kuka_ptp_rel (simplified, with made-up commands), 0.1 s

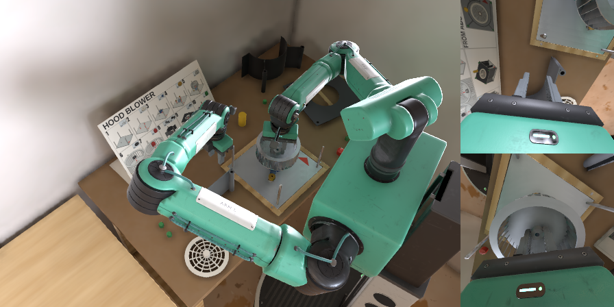R joints 68 47 -77 136 -103 98 151, 383 -163 111, -1 0 -100, 90 44 0, 25. L joints 110 15 -116 102 106 -67 -22, 526 -1 153, 0 0 -100, -98 19 1, 34. Torso joints 616. Base. Camera 52 632 1277, 32 -48 -81, -83 -55 0

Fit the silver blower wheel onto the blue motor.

R: PTP_REL {A1 -0.38, A2 0.05, A3 -0.27, A4 -0.17, A5 -0.59, A6 -0.27, A7 -0.22}
R: GRIP(0.1)
